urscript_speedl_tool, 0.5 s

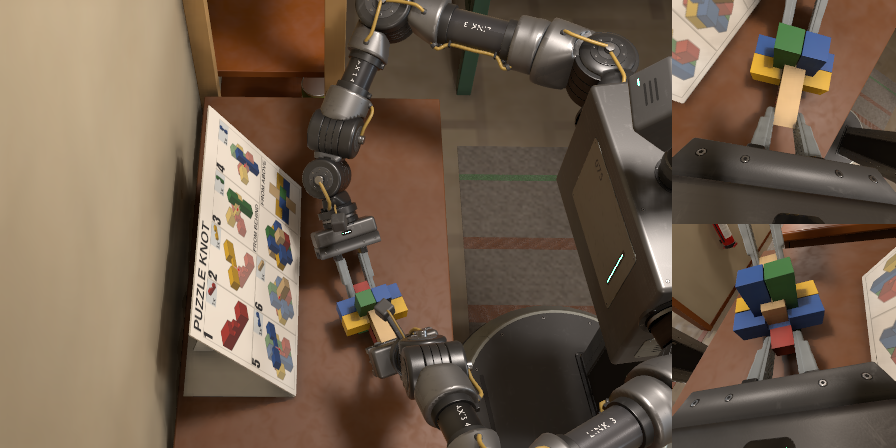R 61 1577 766, 29 54 -79, -94 -1 -35, 27. L 107 1544 645, -18 86 48, 94 0 35, 26. Base. Camera 2440, 1 87 50, 100 -1 0

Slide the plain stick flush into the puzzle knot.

speedl(in_tool([0.000, 0.000, 0.000, 0.00, 0.00, 0.00]), a=5) # right
rq_move(255) # right
speedl(in_tool([0.019, -0.001, 0.013, 0.00, 0.00, 0.00]), a=5) # left
rq_move(255) # left
set_base([0.000, 0.000, 0.000])
